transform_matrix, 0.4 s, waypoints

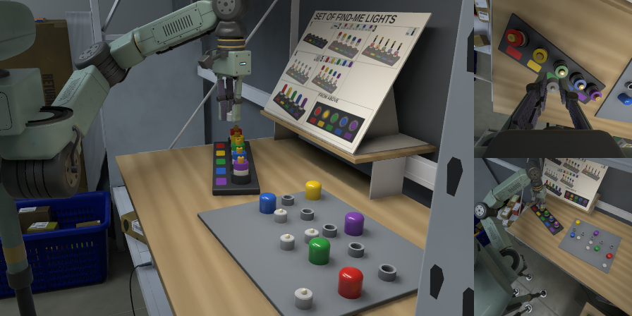R 621 179 131, -1 -1 -100, 44 -90 1, 21. Base. Camera 426 -828 376, 19 92 -33, 98 -20 -1
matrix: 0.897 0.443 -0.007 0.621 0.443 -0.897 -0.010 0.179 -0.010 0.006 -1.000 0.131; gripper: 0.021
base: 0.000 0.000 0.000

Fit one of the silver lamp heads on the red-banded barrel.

matrix: 0.910 0.414 0.001 0.648 0.414 -0.910 -0.006 0.271 -0.001 0.006 -1.000 0.129; gripper: 0.013
